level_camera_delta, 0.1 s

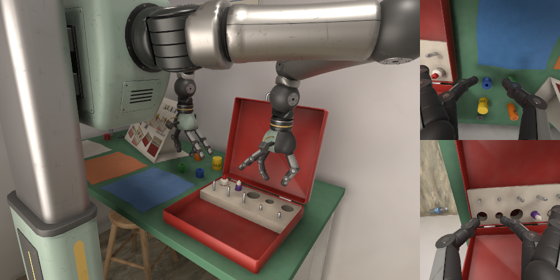R 197 336 683, 0 100 0, -79 0 61, 36, tips 0 -28 145, 23 102 129, 0 26 147, -23 102 129. L -84 345 916, 0 100 0, -79 -1 62, 43, tips 0 31 145, 23 -102 129, 0 -30 147, -23 -102 129. Base. Camera 481, 1 31 95, 100 -2 0

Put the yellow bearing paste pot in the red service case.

R500500500500500500499t500500500i500500500m500500500r500500500 L500500499500500500501t500501500m500500500 B500556500
